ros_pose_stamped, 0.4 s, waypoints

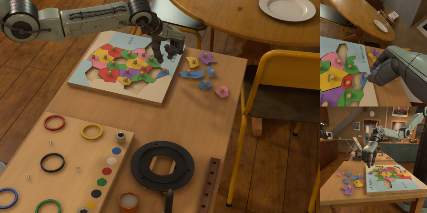R 715 439 84, 1 0 -100, 62 79 1, 9, tips 20 36 149, 21 76 150, 8 52 89, -14 48 79. Base. Camera 1003 -778 1019, -17 71 -68, 96 28 4
pose: {position: {x: 0.7152, y: 0.4395, z: 0.0844}, orientation: {x: 0.327, y: 0.945, z: 0.001, w: 0.006}}
gripper: {position: 0.0090}
thumb: {thumb_x: 0.0200, thumb_y: 0.0360, thumb_z: 0.1488}
index: {index_x: 0.0209, index_y: 0.0762, index_z: 0.1505}
middle: {middle_x: 0.0081, middle_y: 0.0520, middle_z: 0.0890}
ring: {ring_x: -0.0137, ring_y: 0.0482, ring_z: 0.0794}
base: {forward: 0.0000, left: 0.0000, turn_left: 0.000}

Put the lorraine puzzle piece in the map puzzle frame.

pose: {position: {x: 0.7152, y: 0.4395, z: 0.0888}, orientation: {x: 0.327, y: 0.945, z: -0.001, w: 0.005}}
thumb: {thumb_x: 0.0200, thumb_y: 0.0361, thumb_z: 0.1488}
index: {index_x: 0.0208, index_y: 0.0754, index_z: 0.1504}
middle: {middle_x: 0.0081, middle_y: 0.0525, middle_z: 0.0894}
ring: {ring_x: -0.0137, ring_y: 0.0482, ring_z: 0.0795}
base: {forward: 0.0002, left: 0.0000, turn_left: 0.000}
